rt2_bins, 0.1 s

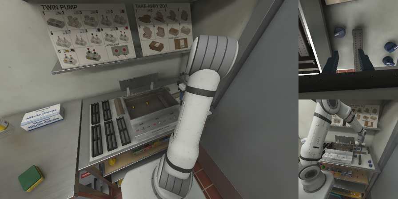R 445 -316 1029, 0 1 -100, 4 -100 -1, 44. Base. Camera 1 121 1542, 68 -25 -68, -35 -94 0

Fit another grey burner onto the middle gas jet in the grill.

0 124 121 122 128 128 128 154 128 128 128
